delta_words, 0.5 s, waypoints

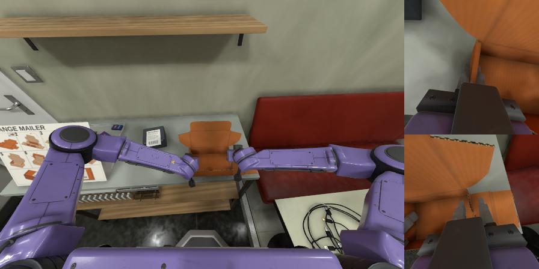R 154 576 373, -2 77 64, 100 -1 5, 32. L -65 639 366, -2 80 60, 100 0 4, 13. Base. Camera 662, 0 76 65, 100 0 0

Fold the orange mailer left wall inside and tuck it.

R right 126 down 29 near 9 tipnear 38 cw 1 tipright 1 L left 41 down 6 tipaway 0 close 9 B501500500
